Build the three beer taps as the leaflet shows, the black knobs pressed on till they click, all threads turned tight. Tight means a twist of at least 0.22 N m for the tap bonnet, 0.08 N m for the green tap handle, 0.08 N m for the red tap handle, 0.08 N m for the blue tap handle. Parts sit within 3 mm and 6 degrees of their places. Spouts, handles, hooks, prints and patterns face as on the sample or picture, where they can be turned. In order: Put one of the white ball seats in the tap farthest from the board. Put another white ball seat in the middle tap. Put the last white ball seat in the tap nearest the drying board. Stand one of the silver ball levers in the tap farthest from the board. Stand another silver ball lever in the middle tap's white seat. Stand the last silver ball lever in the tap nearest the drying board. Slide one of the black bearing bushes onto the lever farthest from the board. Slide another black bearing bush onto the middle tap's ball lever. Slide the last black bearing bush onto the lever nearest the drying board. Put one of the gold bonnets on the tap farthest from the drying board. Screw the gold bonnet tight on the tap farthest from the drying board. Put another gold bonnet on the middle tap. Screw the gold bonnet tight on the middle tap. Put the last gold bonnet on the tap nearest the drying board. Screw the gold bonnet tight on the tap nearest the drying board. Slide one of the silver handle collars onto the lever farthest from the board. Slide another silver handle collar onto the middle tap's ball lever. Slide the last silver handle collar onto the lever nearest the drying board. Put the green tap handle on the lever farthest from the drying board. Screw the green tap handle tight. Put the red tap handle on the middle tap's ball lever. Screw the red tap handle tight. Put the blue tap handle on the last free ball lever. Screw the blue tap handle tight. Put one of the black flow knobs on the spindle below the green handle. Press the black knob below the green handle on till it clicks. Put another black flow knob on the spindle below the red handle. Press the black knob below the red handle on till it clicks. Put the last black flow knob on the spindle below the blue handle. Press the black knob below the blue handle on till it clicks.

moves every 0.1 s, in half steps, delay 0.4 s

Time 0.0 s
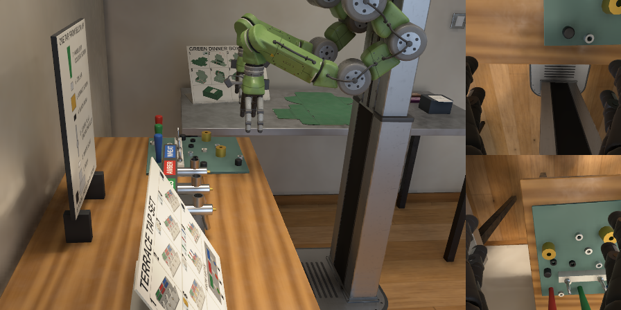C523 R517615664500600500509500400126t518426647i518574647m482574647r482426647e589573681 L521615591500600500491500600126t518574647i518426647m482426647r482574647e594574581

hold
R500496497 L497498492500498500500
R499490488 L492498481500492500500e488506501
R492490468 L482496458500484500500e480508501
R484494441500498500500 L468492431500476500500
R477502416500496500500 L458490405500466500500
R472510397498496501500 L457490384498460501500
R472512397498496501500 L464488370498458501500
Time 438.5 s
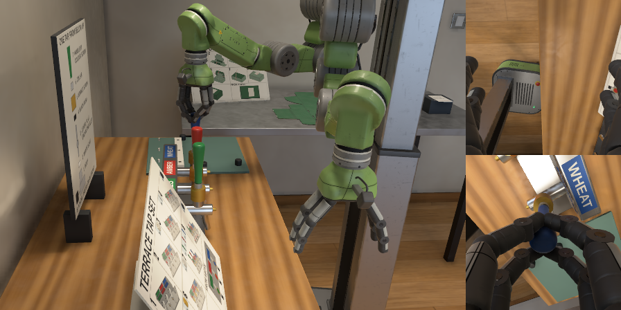C523 R480599549500600500406500535000t520496646i518506646m482505646r482494647e539564590 L552610416500600500400500493126t518574647i518426647m482426647r482574647e563573488

R502500503500498500500t499487502i500513501m500514502r500487501
R501498502500490500500t499495500i500510501
R503498500500452500500t500499500i500503500m500502500r500497500
R503498500500414500500t500502500i500499500m500499500r500501500
R502498503498396501500m500498500
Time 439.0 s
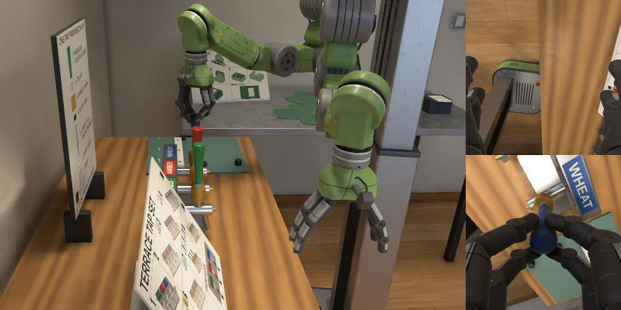C523 R480600549500600500406500534014t519484646i518514646m482514646r482486646e539565590 L552610416500600500400500493126t518574647i518426647m482426647r482574647e563573488

R502498503498392501500m500498500
R502498503500392500500
R501498502500392500500
R501498502500394500500e500496500
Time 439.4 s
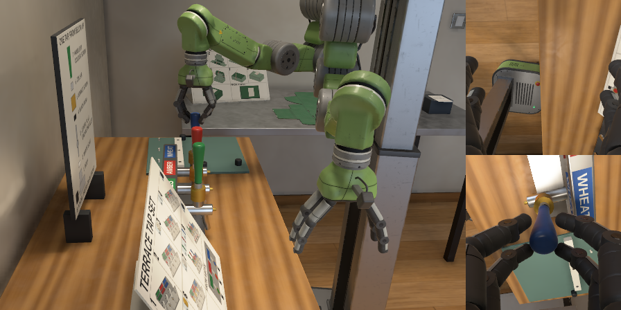C523 R480599549500600500402500480020t518482647i518519646m482519647r482482646e540562590 L552610416500600500400500493126t518574647i518426647m482426647r482574647e563573488

R503498500500394500500e499502498
R503498500500392500500e500502500
R502498503500392500500e500502500
R502500503500392500500e500500500
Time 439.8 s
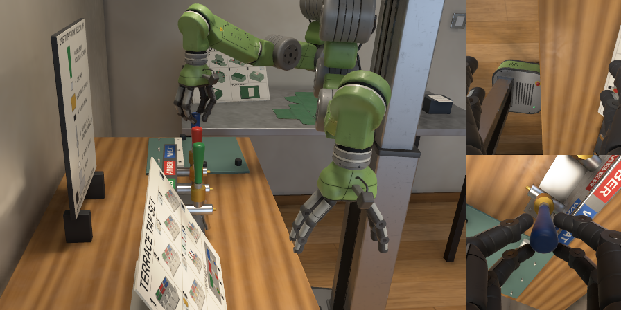C523 R480599549500600500440500420019t518483647i518518646m482518647r482482646e540560591 L552610416500600500400500493126t518574647i518426647m482426647r482574647e563573488

R502500503500392500500e500498500
R501498502500392500500e500498500
R501498502500392500500e499500498
R501498502500392500500e500502500
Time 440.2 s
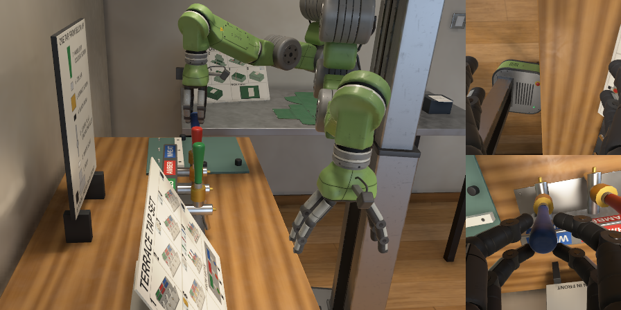C523 R480599549500600500527500404019t518483647i518518646m482518647r482482646e540560591 L552610416500600500400500493126t518574647i518426647m482426647r482574647e563573488

R502498503500394500500e500502500
R504498502500394500500e500500500
R504498502500392500500e500500500
R501500502500392500500e500500500
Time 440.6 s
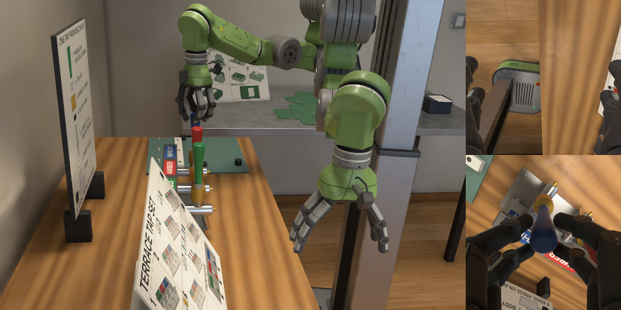C523 R480599549500600500589500455019t518483647i518518646m482518647r482482646e540560591 L552610416500600500400500493126t518574647i518426647m482426647r482574647e563573488

R501500502500392500500e500500500
R502498503500392500500e501500502
R502498503498392501500e501500502
R501498502498392501500e500502500
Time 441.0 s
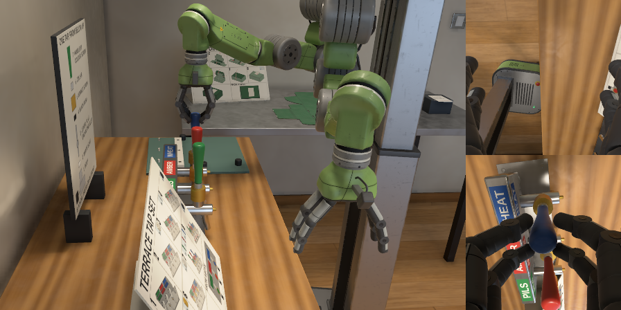C523 R480599549500600500597500524019t518483647i518518646m482518647r482482646e540560591 L552610416500600500400500493126t518574647i518426647m482426647r482574647e563573488

R503498500500392500500e498502497
R504498502500392500500e500500500
R502498503500392500500e500498500
R502498503500392500500e500498500
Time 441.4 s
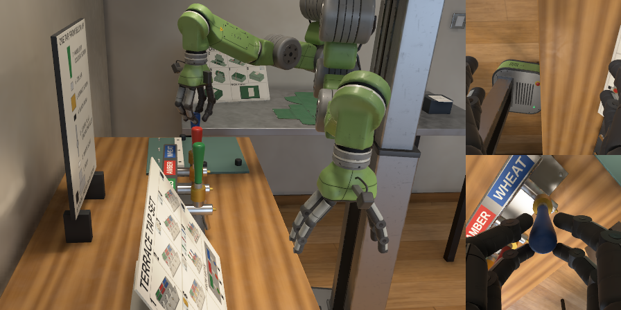C523 R480599549500600500539500592019t518483647i518518646m482518647r482482646e540560591 L552610416500600500400500493126t518574647i518426647m482426647r482574647e563573488

R501500502500400500500
R501500502500438500500
hold
hold
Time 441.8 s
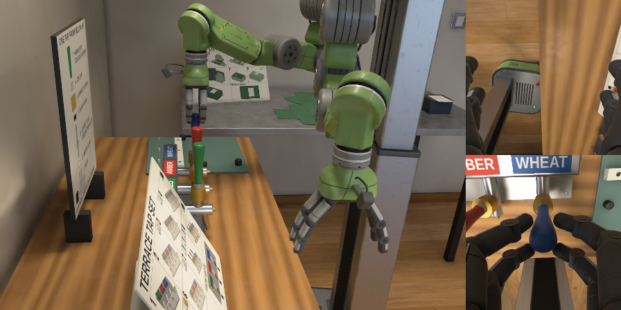C523 R480599549500600500459500591019t518483647i518518646m482518647r482482646e540559591 L552610416500600500400500493126t518574647i518426647m482426647r482574647e563573488

hold
Rt500505500i500496500m500495500r500505500
hold
Rt500505500m500495500
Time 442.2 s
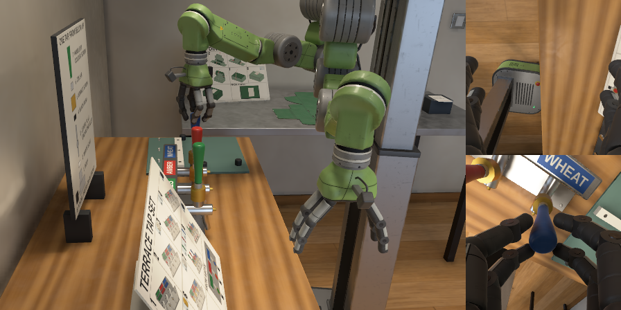C523 R480599549500600500436500577019t518483647i518518646m482518647r482482646e540558591 L552610416500600500400500493126t518574647i518426647m482426647r482574647e563573488

R502498503498508501500t500505500i500496500m500495500r500505500
R502498503498546501500t500505500i500496500m500495500r500505500
R502498503500586500500t500501500i500496500m500495500r500505500
R501498502500602500500t500499500i500496501m500494500r500505500
R501500502500606500500i500501500m500500499r500505499
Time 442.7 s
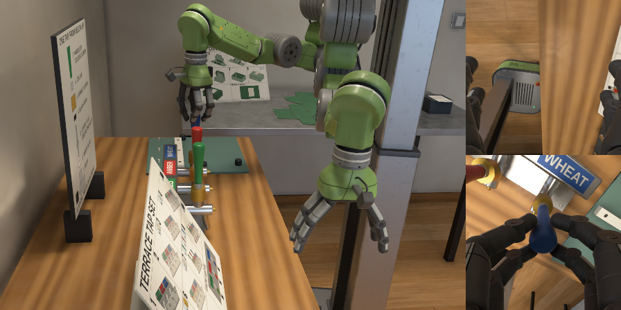C523 R480599549500600500437500578011t518488647i518515646m482513647r482487646e541558591 L552610416500600500400500493126t518574647i518426647m482426647r482574647e563573488

R502500503500606500500t500505498i500497498m500495497r500504498
R501500502500606500500t500512495i500487494m500485493r500513494e496508495
R501500502500606500500t500518491i500478489m500476488r500521488e499498498
R502498503500606500500t500519491i500475487m500475486r500524486e500496497
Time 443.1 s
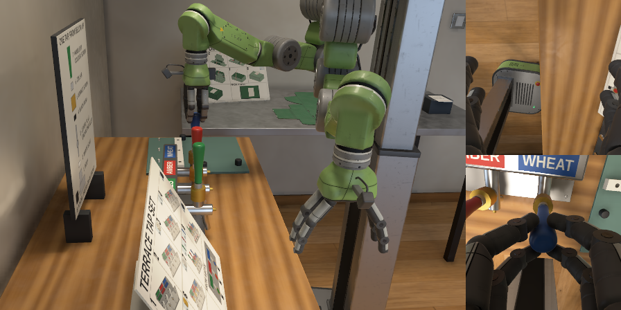C523 R480599549500600500505500600007t518488647i518511647m482510648r482491647e540562590 L552610416500600500400500493126t518574647i518426647m482426647r482574647e563573488

R502498503500608500500e499500498
R501498502500608500500e498500497
R501498502501606502500m500477487r500524487e498498497
R501498502501606502500e499496498
